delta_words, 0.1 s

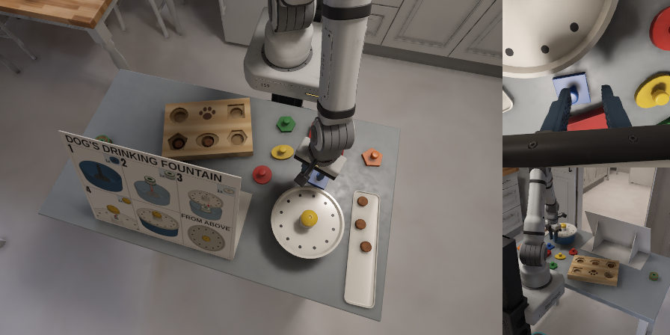R 135 689 252, -1 100 1, -84 -1 55, 36. Base. Camera 761, -4 93 36, 100 5 0

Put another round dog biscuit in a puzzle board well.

R right 47 near 30 cw 3 B500500500
